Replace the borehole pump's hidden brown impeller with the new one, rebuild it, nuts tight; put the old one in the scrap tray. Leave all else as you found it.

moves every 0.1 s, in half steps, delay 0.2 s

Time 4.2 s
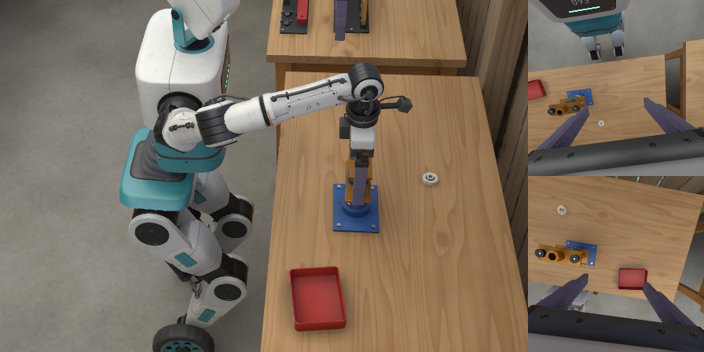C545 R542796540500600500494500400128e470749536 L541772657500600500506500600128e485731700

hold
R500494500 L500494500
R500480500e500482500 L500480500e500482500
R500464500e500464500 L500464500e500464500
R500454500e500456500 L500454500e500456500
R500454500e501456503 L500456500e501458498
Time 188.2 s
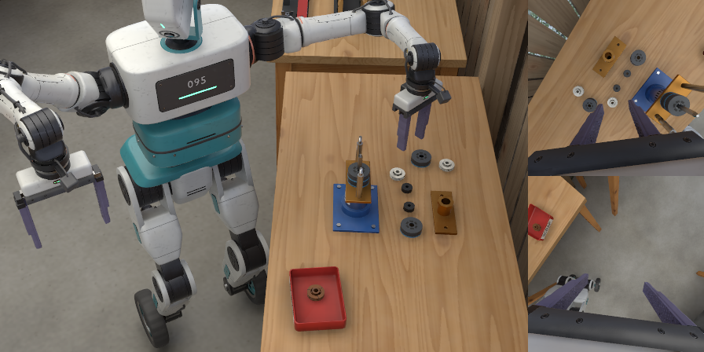C545 R397783495500600500411500455128e357737556 L588834612499600500423500436058e570783681

L577560546
L575562545
L573566540
L567568537
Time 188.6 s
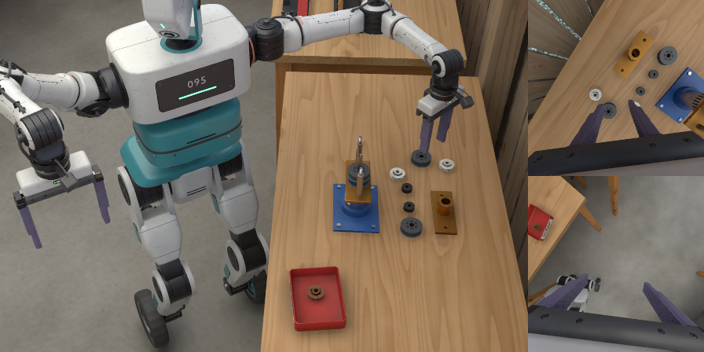C545 R397783495500600500411500455128e357737556 L606846622499600500423499436058e568785686

L547558527
L529544514
L513524505
L504508501
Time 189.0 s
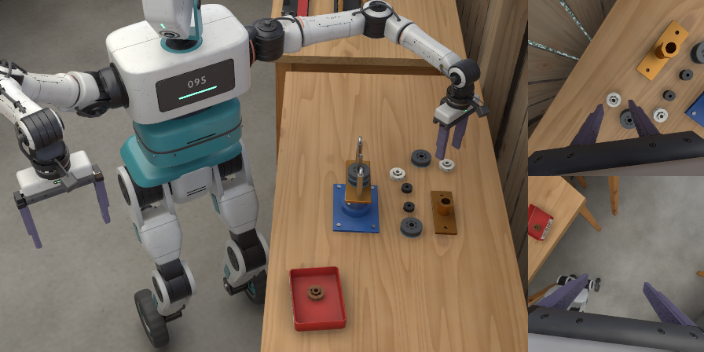C545 R397783495500600500411500455128e357737556 L618860629499600500423499436058e569787685

hold
hold
L498512499
L498524499
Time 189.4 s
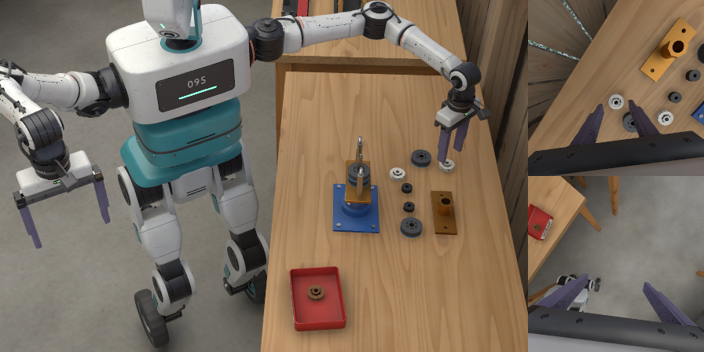C545 R397783495500600500411500455128e357737556 L619862629500600500423500436058e569787685

L498536499
L498540499
L498534499
L500524500
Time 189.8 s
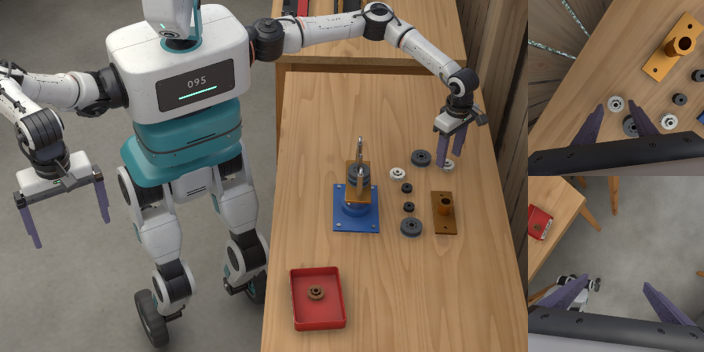C545 R397783495500600500411500455128e357737556 L619868629500600500423500436058e569788684

L500514500
hold
hold
L500498500500500500478
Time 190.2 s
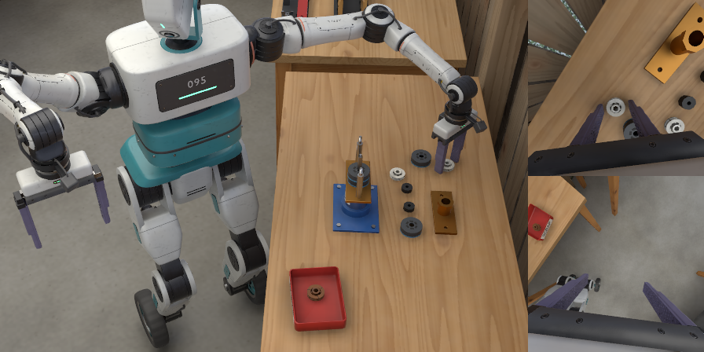C545 R397783495500600500411500455128e357737556 L619873629500600500423500436058e569789683

hold
L500500500
hold
hold
hold
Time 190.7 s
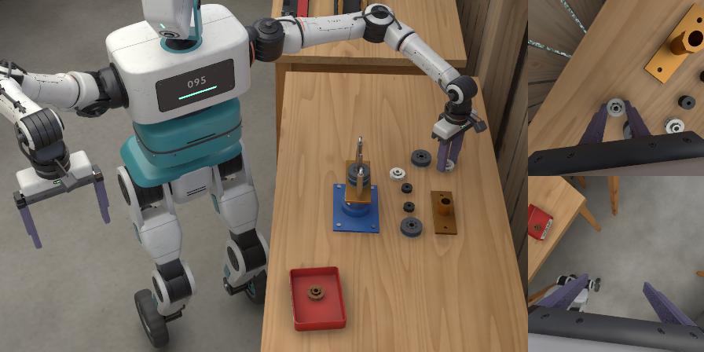C545 R397783495500600500411500455128e357737556 L619872629500600500423500436040e569789683

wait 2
L500482500
L496464499
L481446488
L463438479
L447432470
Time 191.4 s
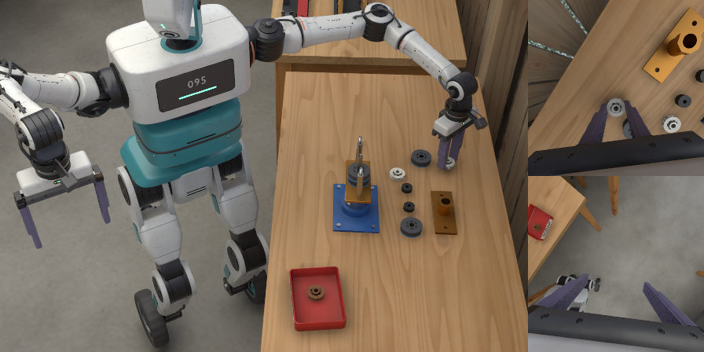C545 R397783495500600500411500455128e357737556 L618869629500600500423500436040e569788684

L437434464
L431436462
L430438459499502502500
L428440459
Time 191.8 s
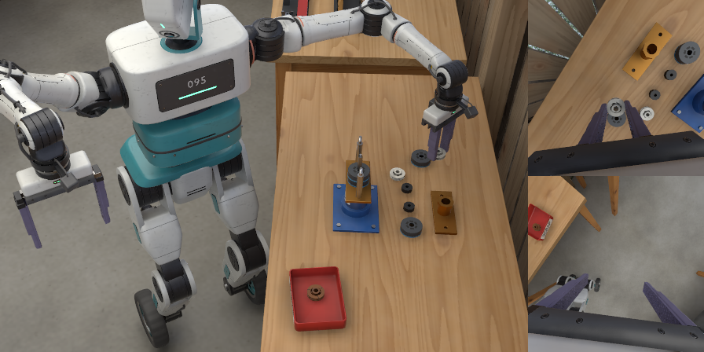C545 R397783495500600500411500455128e357737556 L608854623501600500423500436040e568786687

L428442459
L427444456
L425446455
L425446457502502501500
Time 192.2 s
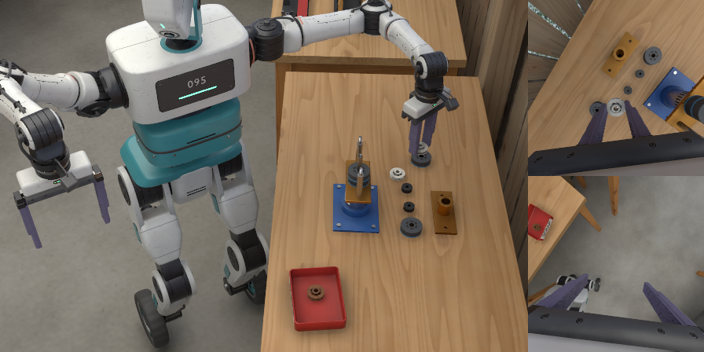C545 R397783495500600500411500455128e357737556 L592841614501600500423500436040e569785685

L425448457e508484454
L423450454e508482452
L422452454499502502500e507484445
L422456454e505484439
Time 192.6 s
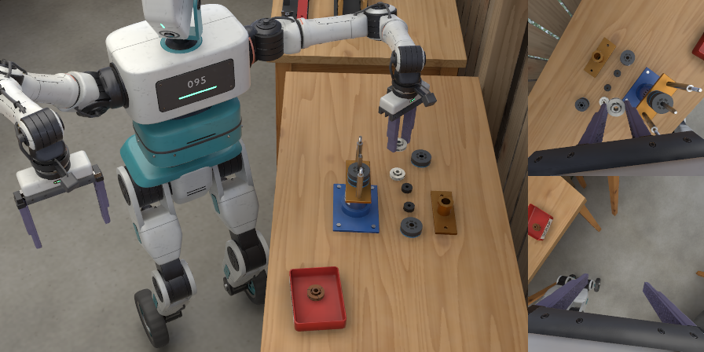C545 R397783495500600500411500455128e357737556 L576829605501600500422501437040e571783676

L423464456e502482441
L435480463e500482452
L451498472e499492465
L474518485
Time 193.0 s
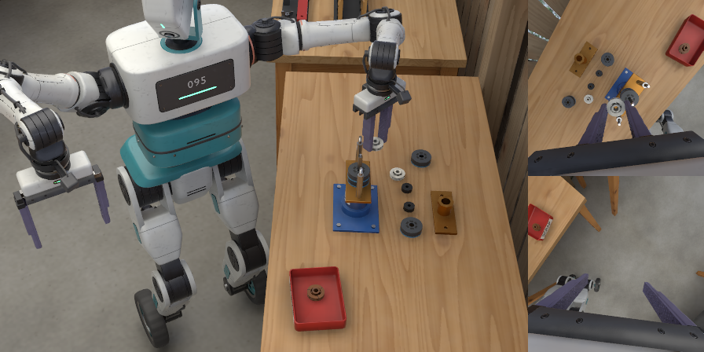C545 R397783495500600500411500455128e357737556 L558819595501600500422501438040e572779663

L491532494
L500534500
L502526501
L500514500
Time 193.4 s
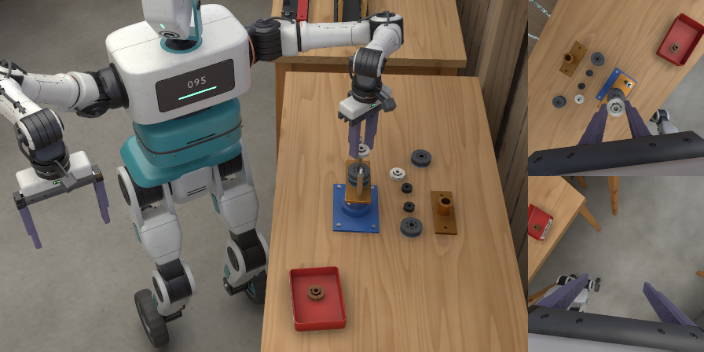C545 R396783495500600500411500455128e357737556 L551822591500600500422500438040e572779659

L500506500
hold
hold
L500514500
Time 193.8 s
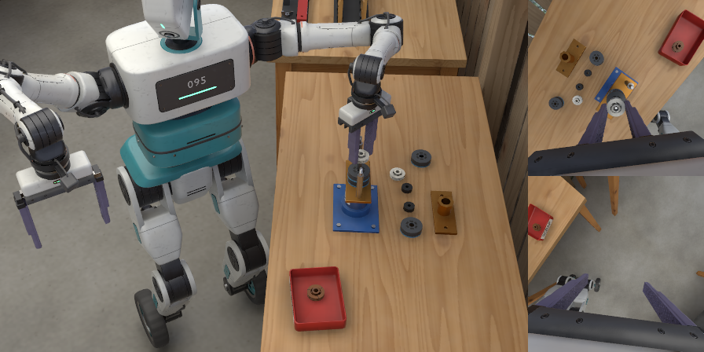C545 R397783495500600500411500455128e357737556 L551826591500600500422500438040e572781660

L500530500
L502540501
L502540501
L500530500
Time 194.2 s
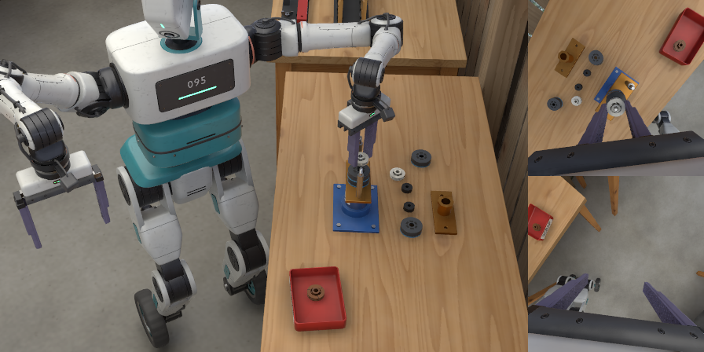C545 R397783495500600500411500455128e357737556 L551829591500600500422500438040e572782660

L500520500500500500518
L500510500
hold
hold
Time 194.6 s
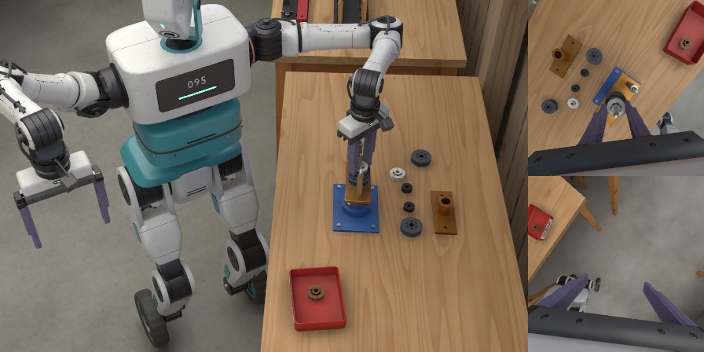C545 R397783495500600500411500455128e357737556 L551836591500600500422500438040e572784661

hold
hold
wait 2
L500478500
L500454500500500500514
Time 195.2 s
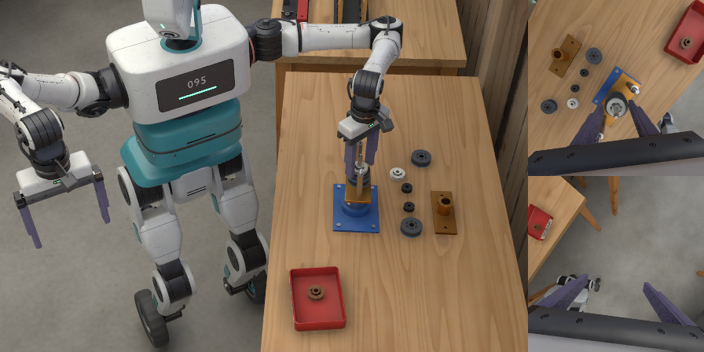C545 R397783495500600500411500455128e357737556 L551836591500600500422500438058e572784661

L502432501
L505424504
L519442516
L538472534
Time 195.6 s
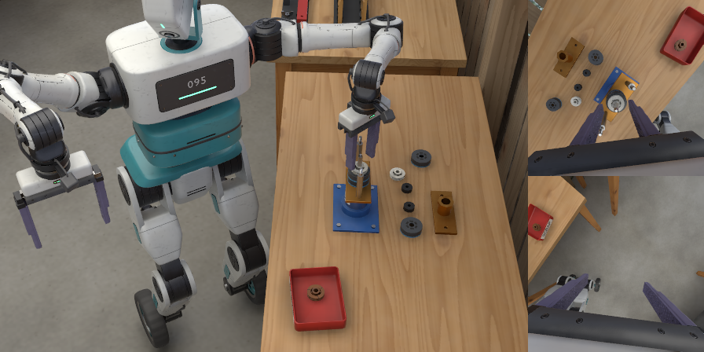C545 R397783495500600500411500455128e357737556 L552827591500600500422500438058e572782660

L557504551
L570526562500498500500
L573542566
L572548563
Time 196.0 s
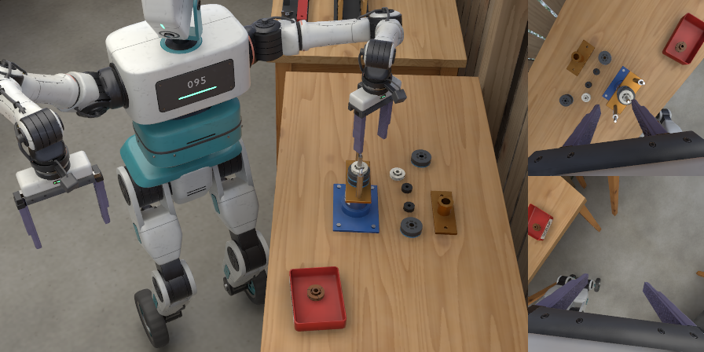C545 R396783495500600500411500455128e357737556 L559820598500600500422500438072e572781666

L570552562
L568556561
L567558559501498498500
L565560558
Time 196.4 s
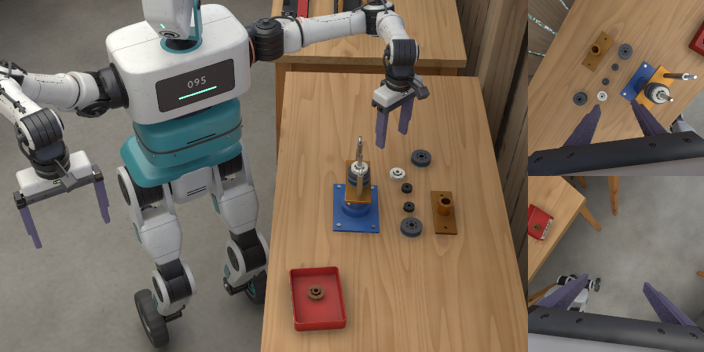C545 R397783495500600500411500455128e357737556 L575830612499600500422499437072e569784684

L563564557
L562566555
L557570551500498500500
L552570547
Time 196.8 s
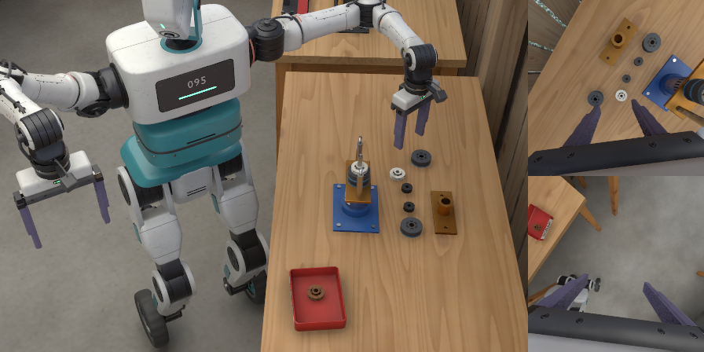C545 R397783495500600500411500455128e357737556 L590844625500600500423500436072e565785695

L538560534
L522546520
L508524507
L502508501
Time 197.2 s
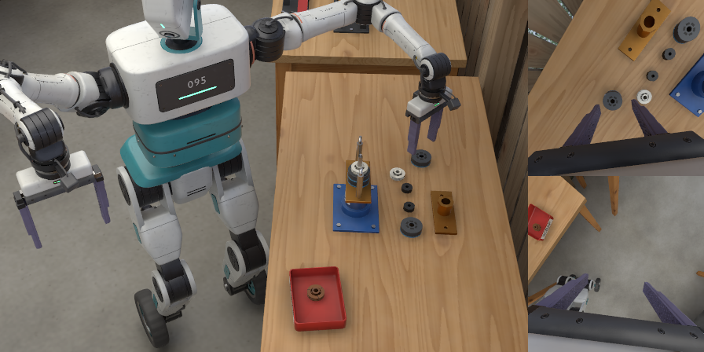C545 R397783495500600500411500455128e357737556 L601858635499600500423499436072e563785699

hold
hold
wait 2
L500510500
L500524500
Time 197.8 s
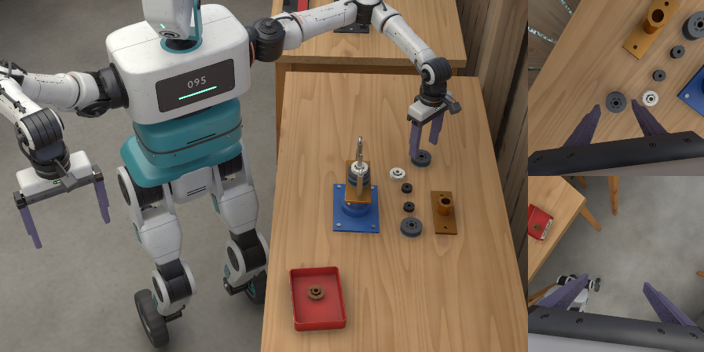C545 R397783495500600500411500455128e357737556 L602862636500600500423500436072e563785699

L497536501
L497540501
L500534500
L500526500
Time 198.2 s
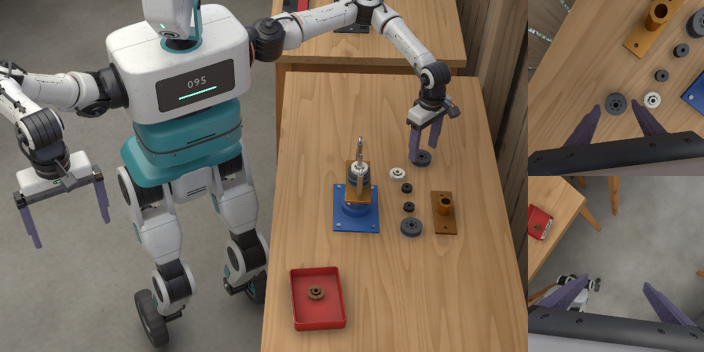C545 R397783495500600500411500455128e357737556 L602866636500600500423500436072e563785698

L500514500
hold
hold
L500498500501500498460
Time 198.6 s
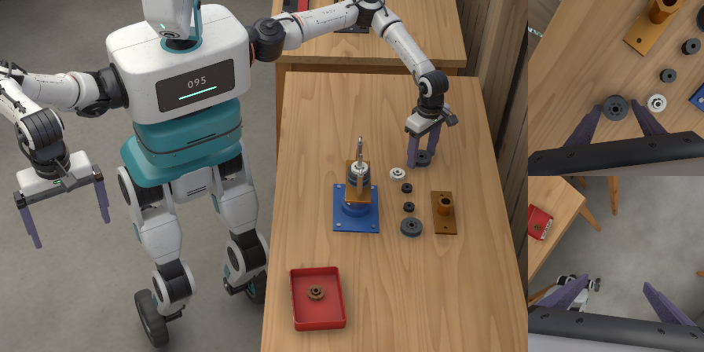C545 R397783495500600500411500455128e357737556 L602872636500600500423500436072e564785697

L500498500500500500460
L500500500500500500460
hold
hold
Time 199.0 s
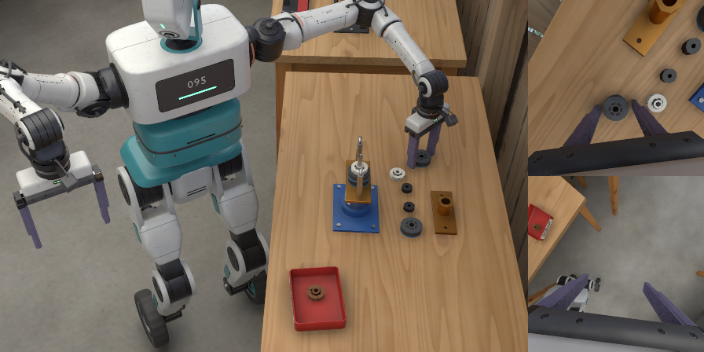C545 R397783495500600500411500455128e357737556 L602872636500600500423500436072e564785698

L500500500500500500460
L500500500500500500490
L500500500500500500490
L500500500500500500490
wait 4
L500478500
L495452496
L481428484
